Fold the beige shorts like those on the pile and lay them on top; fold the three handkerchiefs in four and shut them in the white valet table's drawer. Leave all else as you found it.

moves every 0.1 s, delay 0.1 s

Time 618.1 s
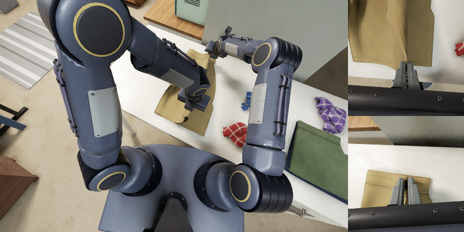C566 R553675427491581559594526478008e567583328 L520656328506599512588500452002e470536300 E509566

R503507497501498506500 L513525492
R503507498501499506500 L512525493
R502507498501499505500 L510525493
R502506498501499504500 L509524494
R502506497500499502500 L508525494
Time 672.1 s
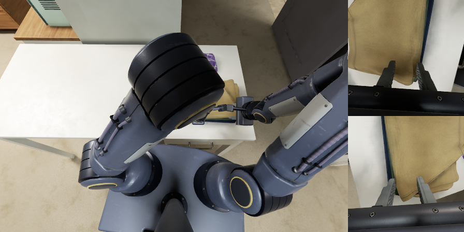C566 R564666329486591539502461592041e573537286 L527666330515591539498540408040e498541281 E509566

R503490504497500498500e545509475 L499493502496500499500
R502490505496500498500e542513479 L499492503495500499500
R501490505495500500500e536515484 L499492503494500500500
R499491504495500501500e522510489 L499493503494500500500
R498491504495500501500e511505495 L499492503494500500500
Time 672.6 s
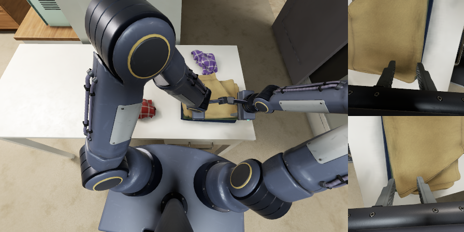C566 R565663331487594532502468595041e595543275 L527662331515594532499532405040e483539297 E509566

R497488507491499500500 L499489507491500500500
R498485511488499500500 L499485511488500500500
R498488509491500501500 L499489509491500500500
L499494504496500500500
hold
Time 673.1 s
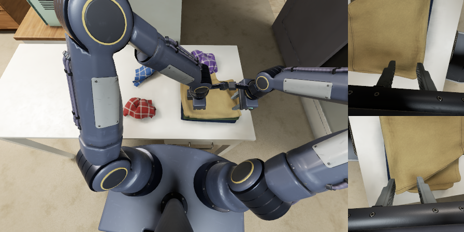C566 R565657335486598516502484599041e600546274 L527657335515598516499516401040e468541310 E509566

hold
R496497510498506499503 L489497506498494500500
R493494521496513498506 L478493514497488501500
R491492526496516498500 L473491519496486502500
R492492525496516498506 L473490518496486502500
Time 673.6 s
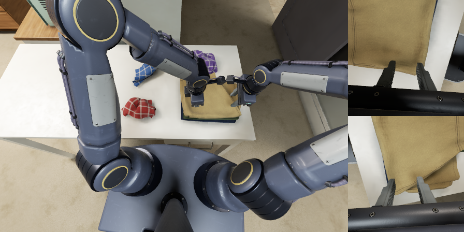C566 R564655339488598514511487599043e598546279 L523655339512598514507513401040e464541311 E509566

R493493525496516498500 L474491517496485502500
R493494525496517498503 L473491517496485502500
R492494525497516499500 L474493517496486502500
R492494525497516499503 L473493517496486502500
R492495525496516498500 L473494516496485502500
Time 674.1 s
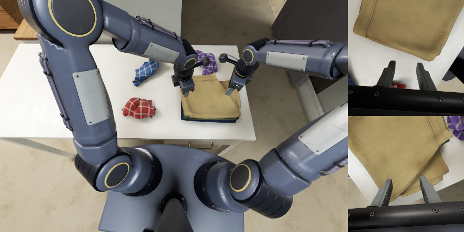C566 R561652353495599509540494592052e593549290 L509651348506599509532506406040e456540312 E509566

R493496525496516498503 L473494515496485501500
R492497525496516498500 L474495515496486501500
R493498525496516498503 L473496515496486502500
R492498525497516499500 L474498515497486502500
R492499525499516500504 L474499515498486502500
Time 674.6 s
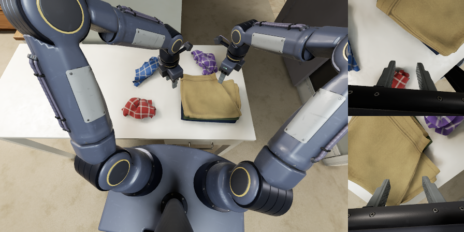C566 R557650367500600502565499576061e586555303 L495648357502600502556501417040e450541313 E509566

R492499526501516500500 L474499515499486501500
R492499527503516501503 L473499514500485500500
R492500527503516501500 L473500514500485500500
R492500526503516501503 L474500515500486500500
R492500527504516501500 L473499515500486500500
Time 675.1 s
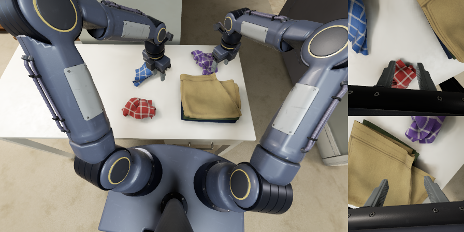C566 R553650382499600503585499553068e579561312 L481648366500600500576500435040e446542314 E509566

R492500527504516501503 L473499514500485500500
R492501528503517501500 L472499514500485500500
R491502528503516501503 L473500513500486500500
R492502527503516501500 L473500513501486501500
R492502527504516501503 L473499513501485501500
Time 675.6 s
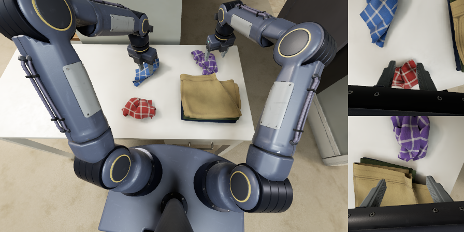C566 R549651397499600509597499525077e570568320 L467648374501600499591499458040e442543315 E509566

R493503527504517501500 L472499513500485500500
R493503525503515501500 L474499512500487500500
R495502516502509501500 L484500507500492500500
L494499502
R501499499501501500500
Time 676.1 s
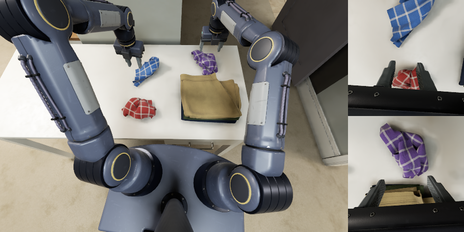C566 R545653410500599513600500499080e562578326 L454648380500600500598500480040e439545316 E509566

hold
hold
hold
hold
R501499498 L502499498
R502499498
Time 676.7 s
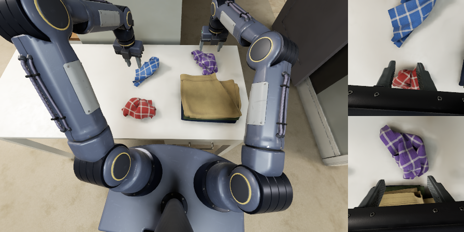C566 R545653410500599514600500498080e562578327 L454648380500600500598500480040e439545317 E509566

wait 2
R500499499
hold
R504501498499497500491
R512504496498491499500
R518508494498488499481
